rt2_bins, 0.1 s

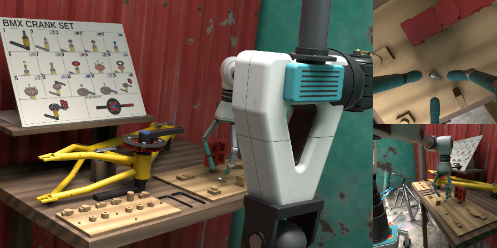R 506 -298 53, -1 0 -100, -75 -66 0, 44, tips 0 -29 200, 24 14 200, -24 14 200. Base. Camera -675 800 531, 76 -61 -22, -60 -79 11

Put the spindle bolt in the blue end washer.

0 129 128 126 128 128 128 207 128 130 128 126 127 128 130 127 128 128 128 128
